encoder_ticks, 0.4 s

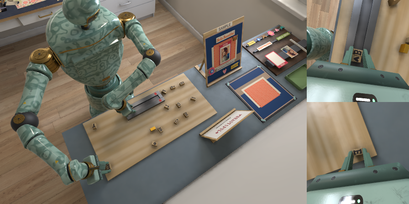R joints 102 43 -94 60 -88 82 -86, 671 -284 37, 13 45 -89, 96 -28 0, 29. L joints 109 -5 -102 81 -136 130 -59, 487 -4 43, 5 44 -90, 99 -11 0, 29. Torso joints 195. Base. Camera 870 -184 913, -35 31 -88, 62 79 3
3206,2536,983,2730,1043,2984,1069,29,3292,1986,882,2964,497,3533,1376,29,195,0,0,2048

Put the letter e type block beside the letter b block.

3212,2538,983,2735,1042,2990,1071,1,3290,1983,881,2962,496,3531,1378,0,195,0,0,2048
